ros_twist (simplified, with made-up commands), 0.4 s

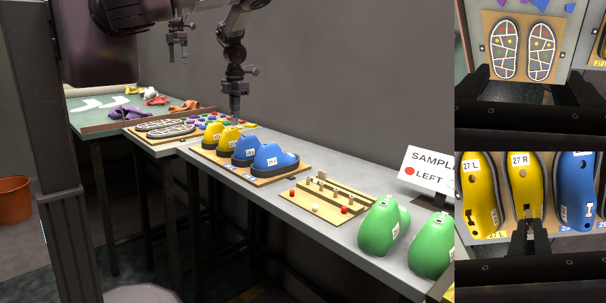R 488 -52 165, 0 0 -100, -2 -100 0, 9. L 482 359 328, 0 0 -100, 0 -100 0, 110. Base. Camera -178 -926 430, 55 76 -35, 81 -59 0

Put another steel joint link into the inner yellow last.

right_twist: {linear: {x: 0.001, y: 0.010, z: -0.020}, angular: {x: -0.02, y: 0.01, z: 0.02}}
right_gripper: {position: 0.000}
left_twist: {linear: {x: 0.000, y: 0.000, z: 0.000}, angular: {x: 0.00, y: 0.00, z: 0.00}}
left_gripper: {position: 0.110}
cmd_vel: {linear: {x: 0.000, y: 0.000}, angular: {z: 0.000}}
